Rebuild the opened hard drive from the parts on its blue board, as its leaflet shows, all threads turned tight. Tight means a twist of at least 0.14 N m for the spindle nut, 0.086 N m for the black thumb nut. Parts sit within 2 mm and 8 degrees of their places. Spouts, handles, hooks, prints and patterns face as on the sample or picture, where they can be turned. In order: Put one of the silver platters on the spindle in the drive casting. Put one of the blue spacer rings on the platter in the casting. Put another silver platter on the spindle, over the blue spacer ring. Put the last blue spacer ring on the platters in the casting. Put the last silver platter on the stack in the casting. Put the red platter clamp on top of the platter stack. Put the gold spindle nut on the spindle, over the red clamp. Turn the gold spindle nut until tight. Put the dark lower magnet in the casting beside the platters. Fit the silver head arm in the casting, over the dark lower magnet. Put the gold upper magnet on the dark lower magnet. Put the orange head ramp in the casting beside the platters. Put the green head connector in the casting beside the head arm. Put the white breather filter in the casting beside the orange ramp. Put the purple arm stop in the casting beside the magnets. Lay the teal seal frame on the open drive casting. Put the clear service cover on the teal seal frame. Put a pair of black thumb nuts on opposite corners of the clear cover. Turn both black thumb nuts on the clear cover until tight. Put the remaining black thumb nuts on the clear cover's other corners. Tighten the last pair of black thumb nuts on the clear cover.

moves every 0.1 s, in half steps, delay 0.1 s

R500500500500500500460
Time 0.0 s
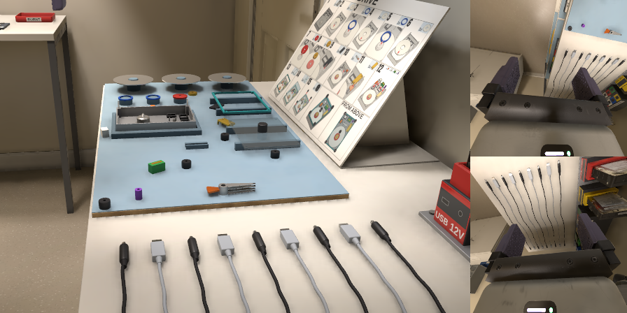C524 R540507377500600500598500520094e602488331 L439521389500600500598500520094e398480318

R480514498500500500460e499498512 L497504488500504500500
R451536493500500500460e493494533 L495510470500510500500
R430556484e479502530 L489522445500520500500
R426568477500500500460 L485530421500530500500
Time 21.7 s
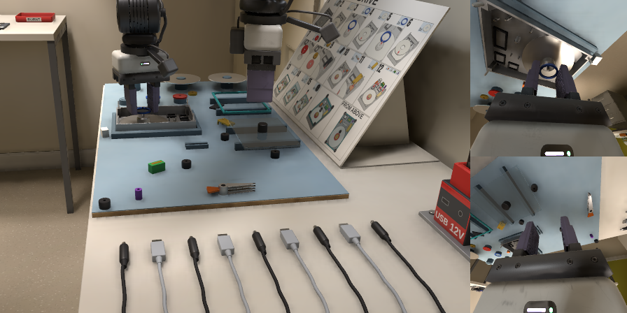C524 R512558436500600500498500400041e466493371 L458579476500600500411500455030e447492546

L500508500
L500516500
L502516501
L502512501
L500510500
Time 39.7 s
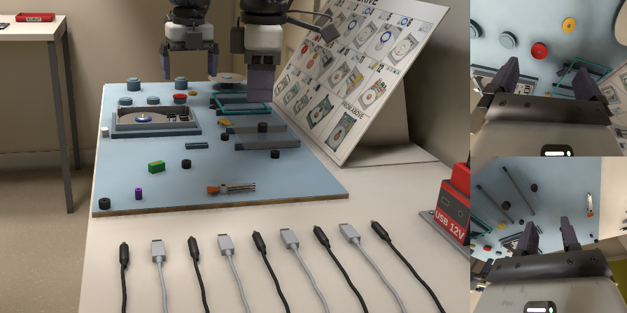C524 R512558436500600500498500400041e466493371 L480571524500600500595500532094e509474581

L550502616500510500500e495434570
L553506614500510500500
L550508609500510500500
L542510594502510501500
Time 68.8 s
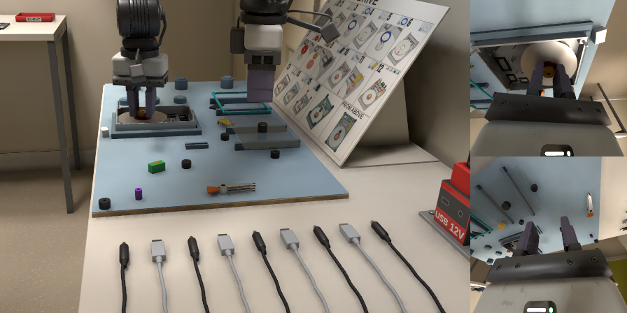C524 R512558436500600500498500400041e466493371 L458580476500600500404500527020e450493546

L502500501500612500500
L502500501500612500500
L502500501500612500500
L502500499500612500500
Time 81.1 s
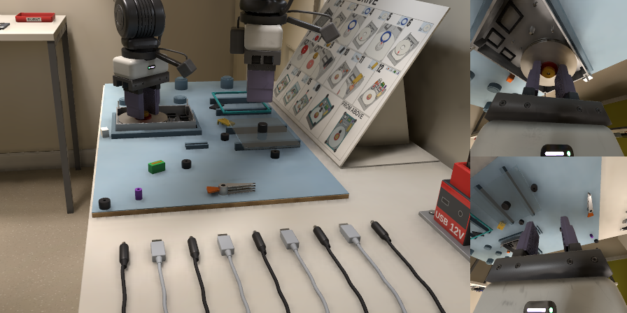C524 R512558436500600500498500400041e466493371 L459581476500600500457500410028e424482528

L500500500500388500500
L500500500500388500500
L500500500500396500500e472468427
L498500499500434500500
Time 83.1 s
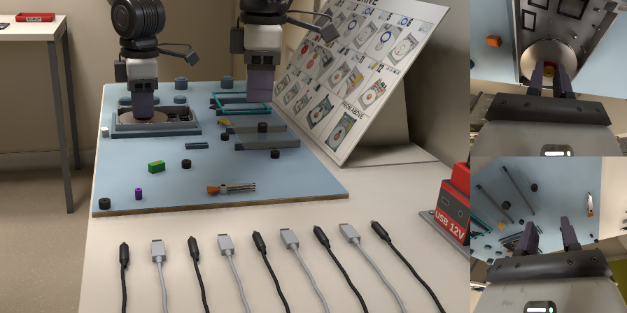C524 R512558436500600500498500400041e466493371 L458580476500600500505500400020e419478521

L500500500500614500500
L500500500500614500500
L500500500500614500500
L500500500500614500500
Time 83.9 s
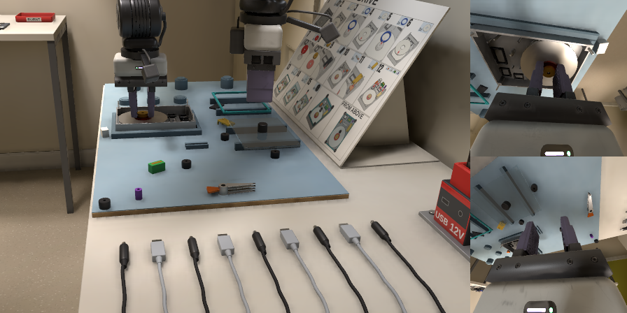C524 R512558436500600500498500400041e466493371 L458580476500600500400500506020e444491544

L501500498500614500500
L501500498500612500500e578520518
L501500498500612500500
L500500500500612500500
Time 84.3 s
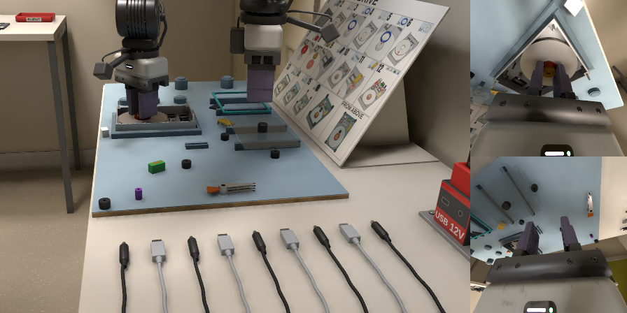C524 R512558436500600500498500400041e466493371 L458581476500600500438500578020e460495548

L500500500500612500500
L500500500500614500500
L500500500500614500500
L500500500500612500500
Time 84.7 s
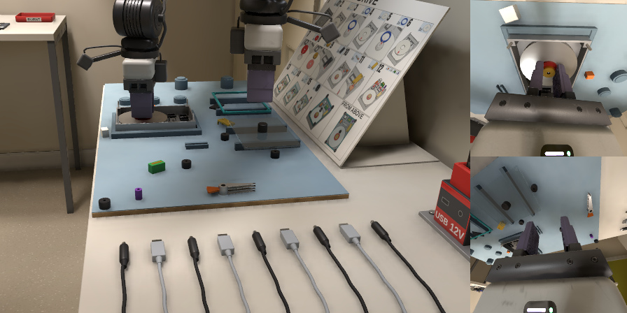C524 R512558436500600500498500400041e466493371 L458581476500600500517500599020e476497547

L500500500500612500500
L500500500500612500500
L500500500500612500500
L500500500500612500500
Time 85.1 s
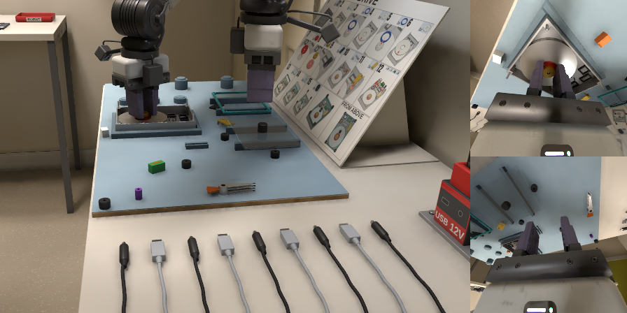C524 R512558436500600500498500400041e466493371 L458581476500600500584500554020e491498541

L500500500500614500500
L502500501500606500500
L502502501500566500500
hold
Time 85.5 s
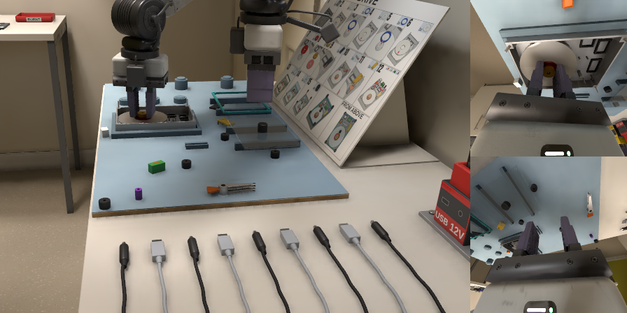C524 R512558436500600500498500400041e466493371 L458581476500600500599500487020e504497533

hold
hold
L502500501500500500510
L502500501500500500507
hold
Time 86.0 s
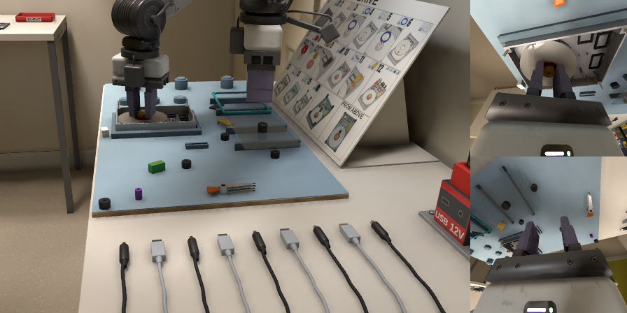C524 R512558436500600500498500400041e466493371 L458581476500600500599500484020e504497532

hold
L499500498500472500500
L499500498500430500500
L498500501500400500500
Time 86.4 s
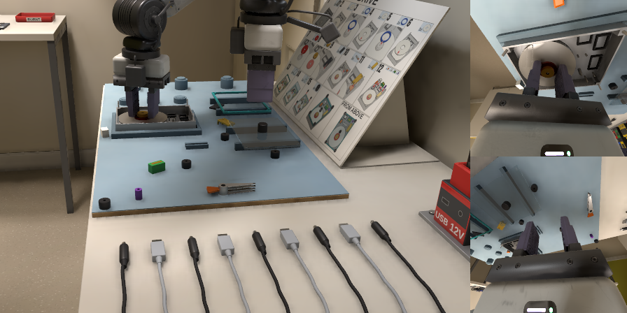C524 R512558436500600500498500400041e466493371 L459581476500600500600500499027e500497536

L498500501500390500500
L500500500501388498500
L501500498501388498500
L501500498500390500500
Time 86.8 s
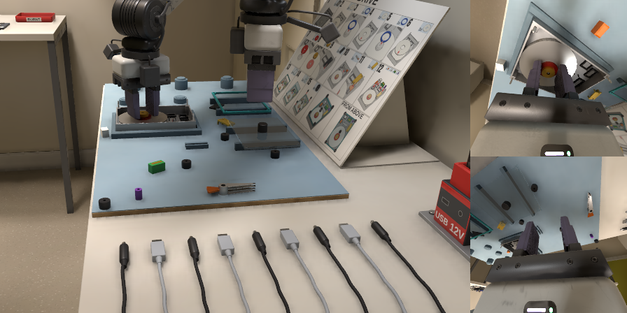C524 R512558436500600500498500400041e466493371 L459581476500600501569500572027e485498544

L500500500500390500500
L500500500499390498500
L498500499501390498500
L500500500500390500500
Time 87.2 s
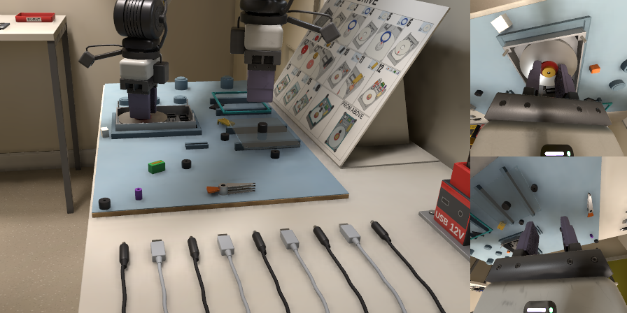C524 R512558436500600500498500400041e466493371 L458581476500600500495500600027e470496547

L501500498500388500500
L500500500501390498500
L499498498501390498500
L501498498500390500500
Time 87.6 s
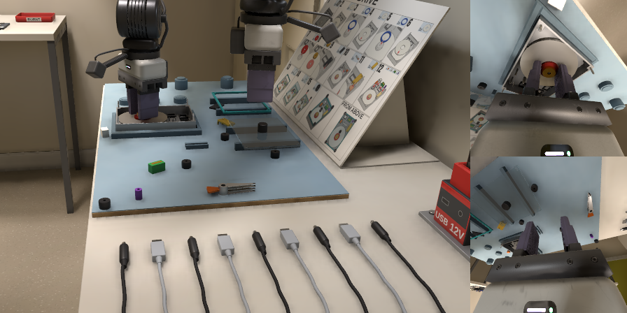C524 R512558436500600500498500400041e466493371 L459581476500600500423500564027e454494546

L500500500500390500500
L500500500501390498500
L498500499501388498500e435478472
L501500498501388498500
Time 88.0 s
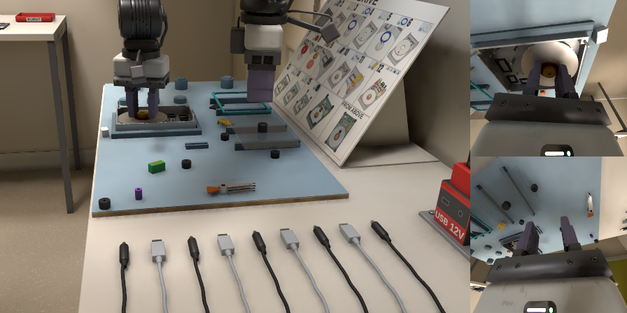C524 R512558436500600500498500400041e466493371 L458581476500600500401500487027e440489541

L502500501500390500500
L498500499500390500500
L498500499500390500500
L501500498501390498500
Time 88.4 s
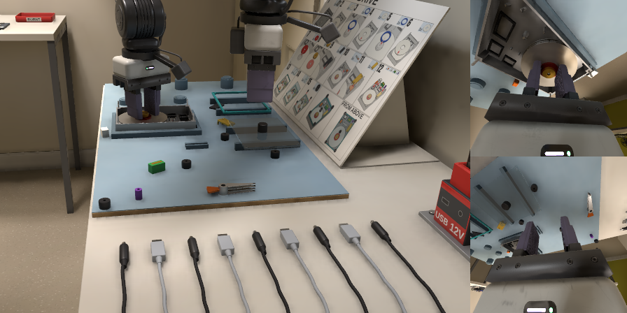C524 R512558436500600500498500400041e466493371 L458581476499600500443500418027e427483531

L502498499501390498500
L500498500500390500500e458468431
L500500500500390500500
L500500500500414500500
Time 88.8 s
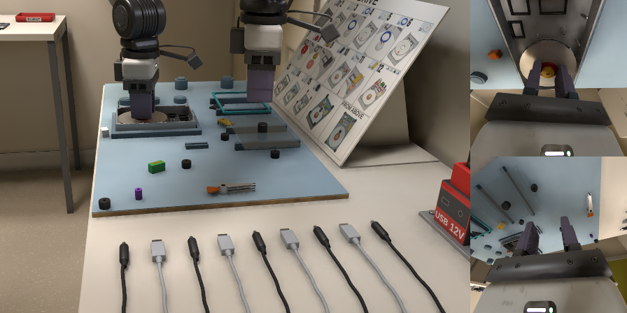C524 R512558436500600500498500400041e466493371 L459581476500600500521500402027e417476516

L499500498500458500500
hold
hold
hold
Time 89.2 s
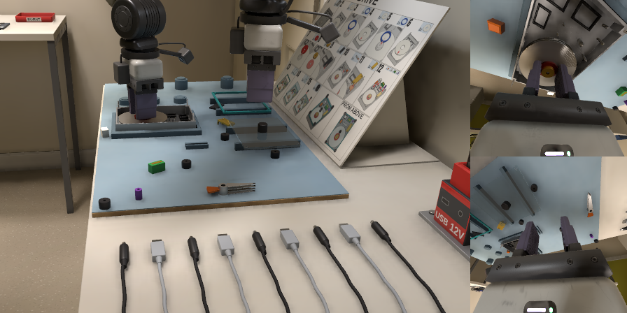C524 R512558436500600500498500400041e466493371 L458581476500600500548500412027e416475512

L500500500500500500500
L500500500500500500473
hold
L500500500
hold
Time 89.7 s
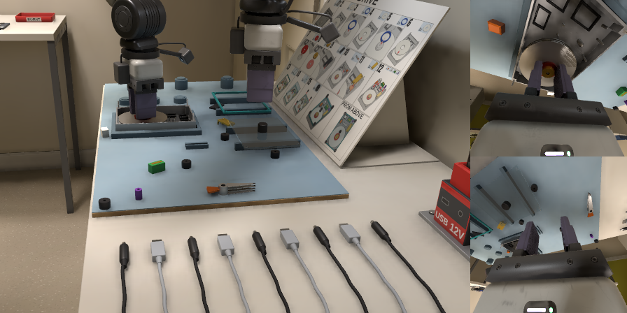C524 R512558436500600500498500400041e466493371 L458581476500600500548500412021e416475512

hold
hold
L502500501500508500500
L502500501500546500500
L502500499501586498500e527530569
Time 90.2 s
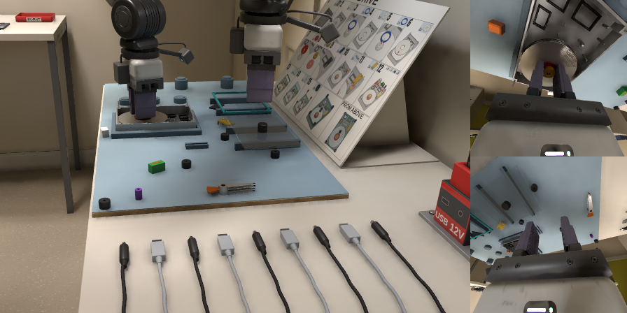C524 R512558436500600500498500400041e466493371 L458581476500600500542500409020e417476515

L502500501501606498500
L500500500500612500500
L500500500500612500500
L500500500500612500500
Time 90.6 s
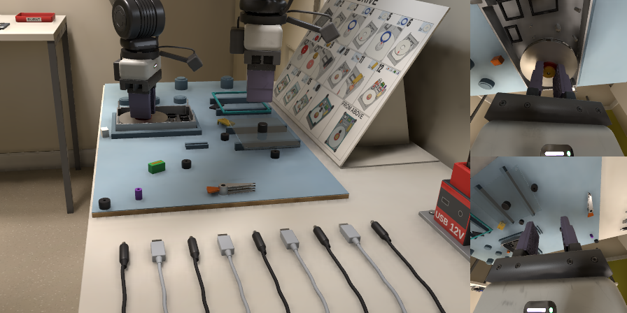C524 R512558436500600500498500400041e466493371 L458581476500600500467500406020e426483530

L500500500500612500500
L500500500500612500500
L500500500500612500500
L500500500500612500500
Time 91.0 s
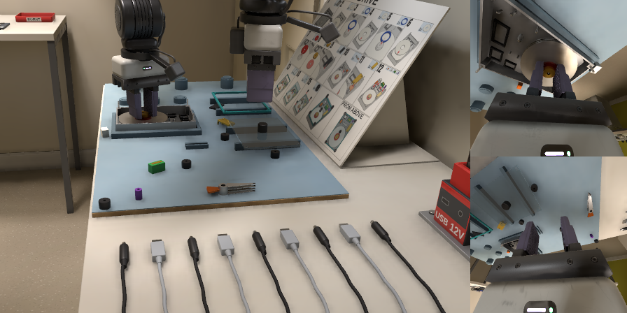C524 R512558436500600500498500400041e466493371 L458581476500600500408500460020e438489541

L500500500500612500500
L500500500500612500500e575522527
L500500500500612500500
L500500500500610500500
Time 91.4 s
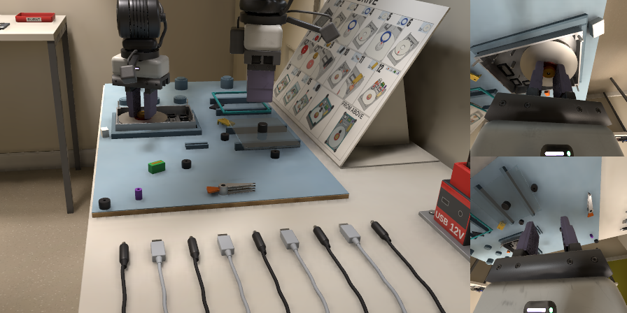C524 R512558436500600500498500400041e466493371 L458581476500600500409500541020e454493547

L500500500500610500500
L500500500500612500500
L500500500500612500500
L500500500500610500500
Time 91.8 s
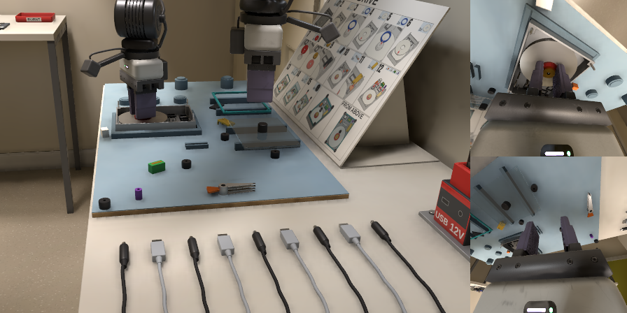C524 R512558436500600500498500400041e466493371 L458581476500600500468500595020e469496548

L500500500500610500500
L500500500500610500500
L500500500500612500500
L502500501500612500500
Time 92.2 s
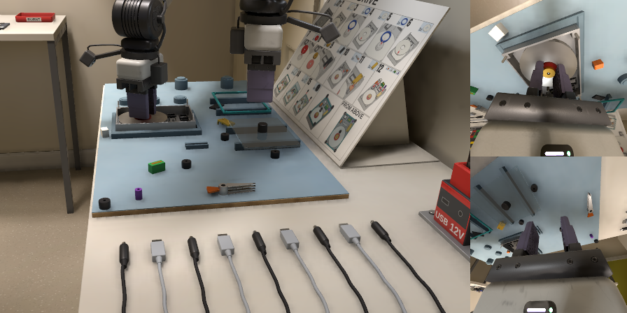C524 R512558436500600500498500400041e466493371 L458581476500600500547500588020e484498544

L502500501500612500500
L500500500500612500500
L500500500500614500500
L502500499502606501500
